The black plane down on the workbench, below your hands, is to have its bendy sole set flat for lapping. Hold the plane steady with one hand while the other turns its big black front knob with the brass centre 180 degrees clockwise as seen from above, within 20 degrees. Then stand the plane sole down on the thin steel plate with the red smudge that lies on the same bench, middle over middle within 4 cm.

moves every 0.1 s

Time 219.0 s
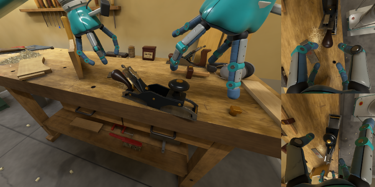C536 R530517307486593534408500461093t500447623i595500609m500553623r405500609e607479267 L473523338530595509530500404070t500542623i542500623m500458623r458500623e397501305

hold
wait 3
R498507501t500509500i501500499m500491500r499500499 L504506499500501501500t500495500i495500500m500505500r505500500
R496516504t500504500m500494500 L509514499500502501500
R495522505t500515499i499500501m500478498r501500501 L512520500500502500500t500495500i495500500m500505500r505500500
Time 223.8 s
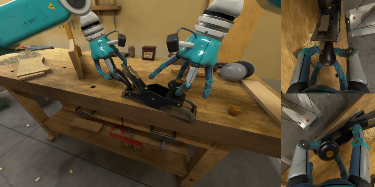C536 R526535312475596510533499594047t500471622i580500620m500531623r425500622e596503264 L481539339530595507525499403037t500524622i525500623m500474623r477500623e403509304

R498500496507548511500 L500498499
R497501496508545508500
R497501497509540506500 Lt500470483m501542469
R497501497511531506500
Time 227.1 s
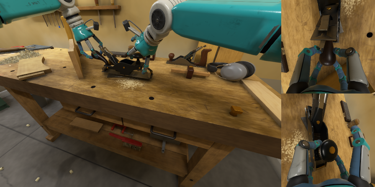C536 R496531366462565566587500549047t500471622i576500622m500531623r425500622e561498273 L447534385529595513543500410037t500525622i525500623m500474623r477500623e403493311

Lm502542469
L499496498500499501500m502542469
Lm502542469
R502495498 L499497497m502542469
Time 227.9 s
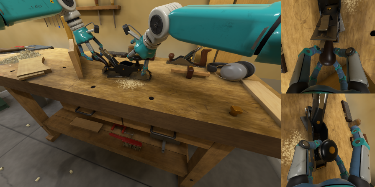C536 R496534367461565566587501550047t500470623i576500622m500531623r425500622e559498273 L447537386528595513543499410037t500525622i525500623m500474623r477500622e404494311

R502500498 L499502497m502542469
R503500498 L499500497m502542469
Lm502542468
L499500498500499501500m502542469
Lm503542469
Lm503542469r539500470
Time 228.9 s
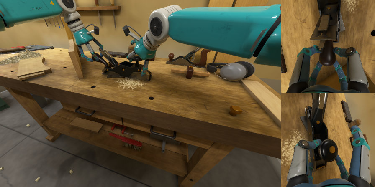C536 R496534367461564566587501550051t500468623i576500622m500533623r425500622e559498273 L447538386528595514543500410041t500527623i528500623m500472623r476500623e404494312

R503500498t500497500m500503500 Lt500503500i502500500m500498500r497500500
R502499498t500497500m500504500 L499499498t500504500i502500500m500497500r496500500
R501498498t500488500i510500495m500511500r490500495 Lt500509500i507500500m500492500r490500500
R501498498t500484500i512500494m500512500r486500492 L500497498t500507501i507500500m500493500
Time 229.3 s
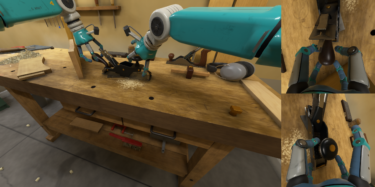C536 R496534367462564566587500550066t500460623i580500620m500539623r420500620e560499273 L446538385528595513544500410053t500533623i533500623m500467623r469500623e404494312

R501498497t500489500i512500493m500510500r485500491 L500496499i506500500m500496500
R502495495t500496500i511500492r488500491 L499492499t500501500i502500500
R503492492i509500493 L497488498
R506487486t500501500i507500494 L495480496i499500500
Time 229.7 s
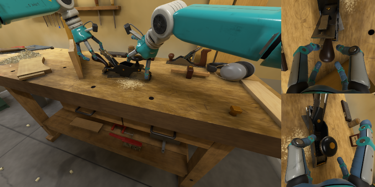C536 R498532364462564566587500550081t500452623i593500611m500546623r408500613e563500272 L445534385528595513544500410058t500535623i537500623m500465623r465500623e403493311

R509482480r495500495 L493473495e493493499
R513477474i502500498e531506496 L491466492e490491498
R515476468r494500495 L489463488e485488496
R516476464 L488463482e481489493
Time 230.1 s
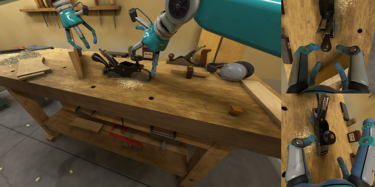C536 R504523352462564567587500549080t500453623i595500609m500547623r406500611e576504270 L441520381528595514544500410058t500535623i536500623m500465623r465500623e398489311

R517478462r497500497 L488467478
R515482466 L491474479
R512487473499499500500 L494481482
R506493485i501500500 L496490489
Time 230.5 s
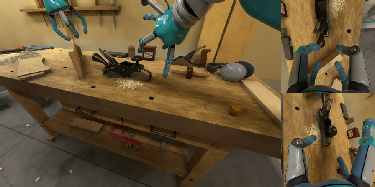C536 R511516339461564567587500550080t500453623i596500609m500547623r404500609e587507265 L437510373527595514544500410058t500535623i536500623m500465623r465500623e390486307

R501497495
hold
hold
L500498499
L500498499
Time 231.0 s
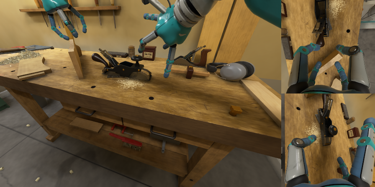C536 R511516339461564566587500550080t500453623i596500608m500547623r404500608e588507265 L437510372528595513544500410058t500535623i536500623m500465623r465500623e389485307

L500497499
L500496499
hold
hold
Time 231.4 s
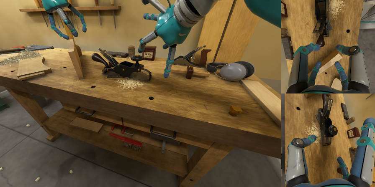C536 R511516339461564566587500550080t500453623i596500608m500547623r404500608e588507265 L437510372528595513544500410058t500535623i536500623m500465623r465500623e389485307

hold
hold
hold
hold
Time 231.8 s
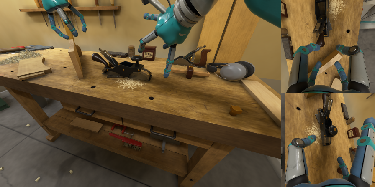C536 R511516339461564566587500550080t500453623i596500608m500547623r404500608e588507265 L437510372528595513544500410058t500535623i536500623m500465623r465500623e389485307

hold
hold
hold
hold
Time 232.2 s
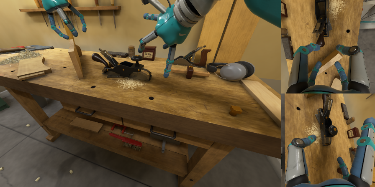C536 R511516339461564566587500550080t500453623i596500608m500547623r404500608e588507265 L437510372528595513544500410058t500535623i536500623m500465623r465500623e389485307

done
